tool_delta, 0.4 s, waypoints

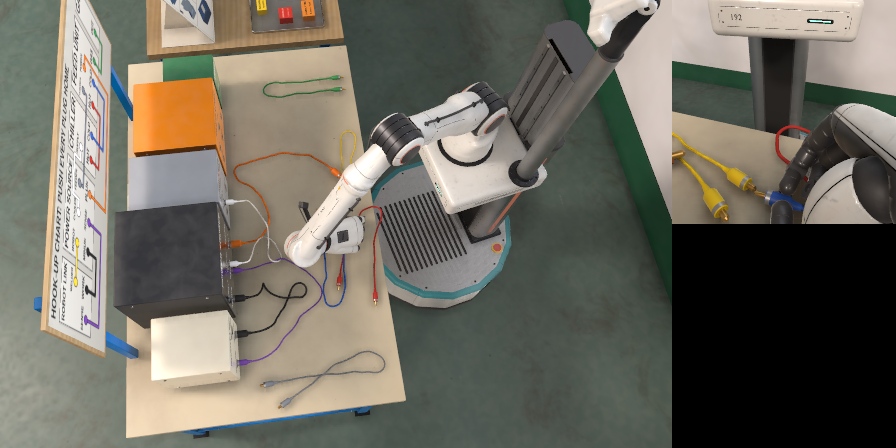R 63 1680 695, -6 85 53, 99 -1 12, 0, tips 24 51 155, 26 80 157, 9 62 105, -14 57 93, -30 55 84. Base. Camera 1683, 2 93 38, 100 -3 0

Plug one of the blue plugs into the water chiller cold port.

R501500498t501508497i501493497m500499491r500500493l501501493 B500500500
